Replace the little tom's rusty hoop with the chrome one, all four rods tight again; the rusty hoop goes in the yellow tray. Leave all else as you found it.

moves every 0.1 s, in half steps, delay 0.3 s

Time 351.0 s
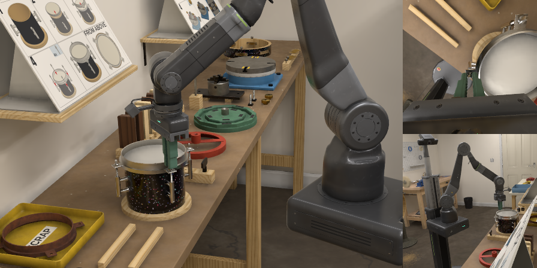C521 R478660615500600500444500583010e542535608

R501498502500394500500
R503498500500394500500
R503500500500394500500
R503498500500394500500
R501498502500394500500
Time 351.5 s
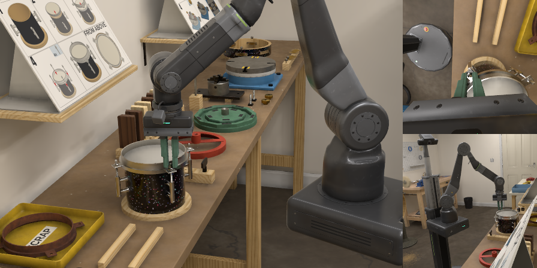C521 R478660615500600500400500500010e542535608

R501498502500402500500
R501500502500438500500
hold
hold
R503498500498500501490
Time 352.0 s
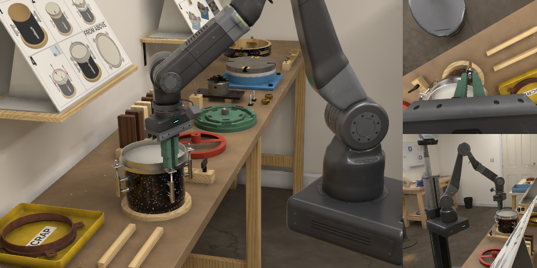C521 R478659615500600500440500420010e542535608

hold
hold
hold
R501500502500508500500
R501500502500544500500
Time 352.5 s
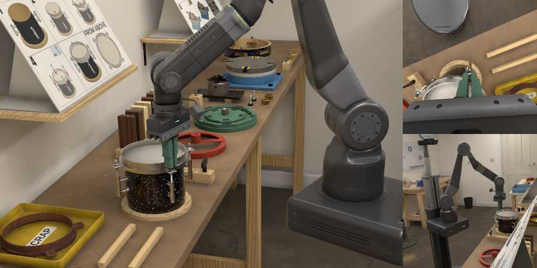C521 R478659614500600500443500418005e542535608

R501500502500584500500
R501500502500602500500
R501500502500604500500
R501500502500606500500
R501500502500606500500
